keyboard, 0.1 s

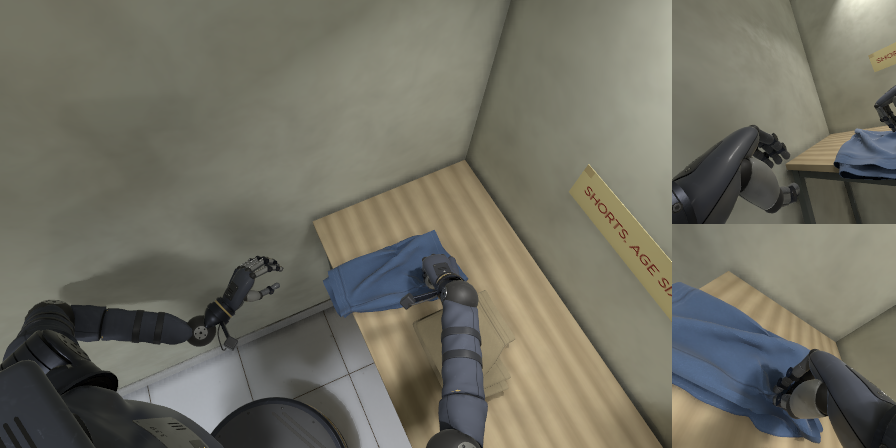R 140 1085 390, 0 100 4, -15 -4 99, 0, tips 16 40 125, 22 53 126, 2 47 125, -13 47 122, -28 49 109. L -248 1066 405, 71 57 42, -20 73 -65, 36, tips 15 -21 124, 21 -72 126, 4 -72 125, -13 -73 122, -28 -75 109. Base. Camera 1916, -8 89 46, 100 9 0

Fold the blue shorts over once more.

R> r3 L> x1
